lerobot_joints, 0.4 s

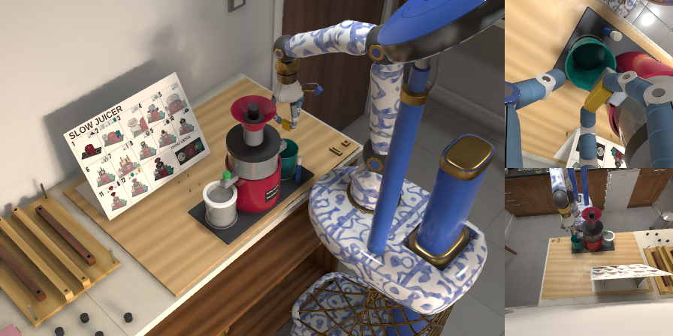R joints -12 3 -7 120 1 63 -89, 380 31 232, -9 0 -100, -7 100 0, 42, tips 0 -36 146, 22 12 147, -23 12 147. Torso joints 588. Base. Camera -509 1088 1433, 49 -50 -72, -71 -71 0
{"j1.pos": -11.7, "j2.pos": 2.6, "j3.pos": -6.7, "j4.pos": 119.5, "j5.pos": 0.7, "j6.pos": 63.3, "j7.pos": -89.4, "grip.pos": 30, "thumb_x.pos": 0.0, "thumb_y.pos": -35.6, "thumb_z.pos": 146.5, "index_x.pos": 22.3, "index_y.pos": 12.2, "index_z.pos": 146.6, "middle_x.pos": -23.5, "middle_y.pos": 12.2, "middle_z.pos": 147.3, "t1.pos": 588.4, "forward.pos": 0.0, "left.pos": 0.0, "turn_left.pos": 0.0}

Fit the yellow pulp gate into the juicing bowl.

{"j1.pos": -13.7, "j2.pos": 5.8, "j3.pos": -4.5, "j4.pos": 116.8, "j5.pos": 1.9, "j6.pos": 63.8, "j7.pos": -85.8, "grip.pos": 19, "thumb_x.pos": 0.0, "thumb_y.pos": -35.6, "thumb_z.pos": 146.5, "index_x.pos": 14.3, "index_y.pos": 11.3, "index_z.pos": 144.1, "middle_x.pos": -15.3, "middle_y.pos": 11.3, "middle_z.pos": 145.2, "t1.pos": 588.4, "forward.pos": -0.1, "left.pos": -0.1, "turn_left.pos": 0.0}
